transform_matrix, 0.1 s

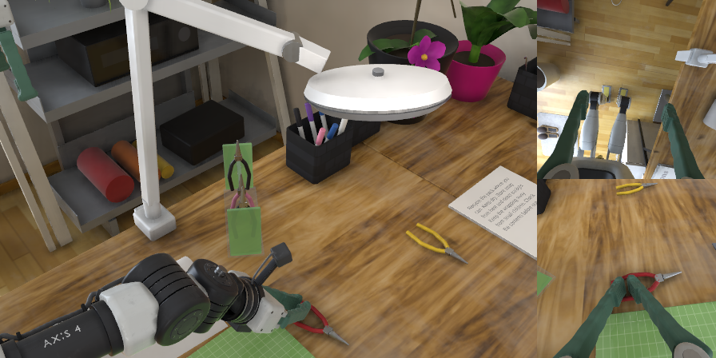R 605 -681 23, 71 -2 -70, 1 -100 3, 4. L 426 -80 273, 0 0 -100, 0 -100 0, 124. Camera 198 -1085 783, 50 58 -64, 76 -65 -1
right matrix: 0.704 0.008 0.710 0.605 0.028 -0.999 -0.016 -0.681 0.710 0.032 -0.704 0.023; gripper: 0.004
left matrix: 1.000 0.000 0.000 0.426 0.000 -1.000 0.000 -0.080 0.000 0.000 -1.000 0.273; gripper: 0.124

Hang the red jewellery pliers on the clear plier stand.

right matrix: 0.738 -0.060 0.672 0.607 -0.028 -0.998 -0.058 -0.688 0.674 0.024 -0.739 0.041; gripper: 0.025
